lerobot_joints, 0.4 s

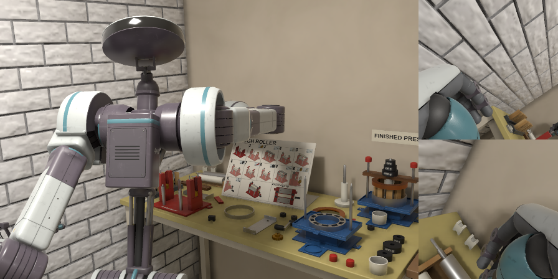R joints 101 23 -88 70 55 -62 53, 937 -35 163, 0 0 -100, 100 4 0, 0, tips 21 51 153, 34 72 155, 9 70 154. L joints -42 -4 49 122 139 -56 -19, 166 427 82, 67 -74 -4, -74 -67 -3, 60, tips 21 -18 153, 30 -98 155, 6 -98 154. Torso joints 515. Base. Camera -1129 -432 675, 96 19 -20, 19 -98 -5
{"right_j1.pos": 100.9, "right_j2.pos": 22.5, "right_j3.pos": -87.8, "right_j4.pos": 70.0, "right_j5.pos": 55.0, "right_j6.pos": -62.4, "right_j7.pos": 52.9, "right_grip.pos": 0, "right_thumb_x.pos": 21.2, "right_thumb_y.pos": 50.8, "right_thumb_z.pos": 153.5, "right_index_x.pos": 33.7, "right_index_y.pos": 72.2, "right_index_z.pos": 154.7, "right_middle_x.pos": 8.9, "right_middle_y.pos": 70.0, "right_middle_z.pos": 154.4, "left_j1.pos": -41.5, "left_j2.pos": -4.0, "left_j3.pos": 48.5, "left_j4.pos": 121.7, "left_j5.pos": 138.5, "left_j6.pos": -55.7, "left_j7.pos": -19.4, "left_grip.pos": 50, "left_thumb_x.pos": 21.5, "left_thumb_y.pos": -17.9, "left_thumb_z.pos": 153.4, "left_index_x.pos": 29.7, "left_index_y.pos": -98.3, "left_index_z.pos": 154.8, "left_middle_x.pos": 5.9, "left_middle_y.pos": -98.0, "left_middle_z.pos": 154.5, "t1.pos": 514.9, "forward.pos": 0.0, "left.pos": 0.0, "turn_left.pos": 0.0}

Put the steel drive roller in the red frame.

{"right_j1.pos": 99.4, "right_j2.pos": 20.5, "right_j3.pos": -88.2, "right_j4.pos": 67.4, "right_j5.pos": 50.9, "right_j6.pos": -64.8, "right_j7.pos": 60.9, "right_grip.pos": 19, "right_thumb_x.pos": 21.2, "right_thumb_y.pos": 35.7, "right_thumb_z.pos": 153.4, "right_index_x.pos": 33.7, "right_index_y.pos": 80.5, "right_index_z.pos": 154.7, "right_middle_x.pos": 8.9, "right_middle_y.pos": 80.9, "right_middle_z.pos": 154.4, "left_j1.pos": -41.5, "left_j2.pos": -4.0, "left_j3.pos": 48.5, "left_j4.pos": 121.7, "left_j5.pos": 138.5, "left_j6.pos": -55.7, "left_j7.pos": -19.3, "left_grip.pos": 50, "left_thumb_x.pos": 21.5, "left_thumb_y.pos": -18.2, "left_thumb_z.pos": 153.4, "left_index_x.pos": 29.7, "left_index_y.pos": -98.5, "left_index_z.pos": 154.8, "left_middle_x.pos": 5.9, "left_middle_y.pos": -97.9, "left_middle_z.pos": 154.5, "t1.pos": 514.9, "forward.pos": -0.1, "left.pos": -0.1, "turn_left.pos": 0.0}
